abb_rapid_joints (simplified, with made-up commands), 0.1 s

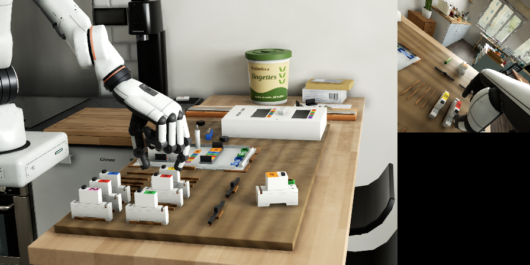R joints 32 15 110 32 34 -71, 608 -242 117, 0 1 -100, 100 -2 0, 34, tips 21 28 177, 21 105 178, 9 62 105, -14 57 94, -31 56 84. Torso joints 582. Base. Camera 1034 -1577 544, -24 94 -25, 97 24 -4
MoveAbsJ [32.5,14.9,109.6,32.1,33.8,-71.2], v10, fine, tool0;
g_MoveTo 34.0;
Set_thumb [21.1,28.0,176.7];
Set_index [21.3,104.8,178.2];
Set_middle [9.2,61.7,105.1];
Set_ring [-13.9,57.1,93.9];
Set_little [-30.7,55.8,84.2];
Set_torso [581.8];
Set_base [0.0,0.0,0.0];

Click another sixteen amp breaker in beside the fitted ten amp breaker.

MoveAbsJ [32.4,15.2,110.0,33.1,33.2,-71.9], v40, fine, tool0;
g_MoveTo 33.8;
Set_thumb [21.1,27.9,176.7];
Set_index [21.3,104.4,178.1];
Set_middle [9.1,61.5,104.6];
Set_ring [-13.9,57.2,93.2];
Set_little [-30.5,55.8,84.3];
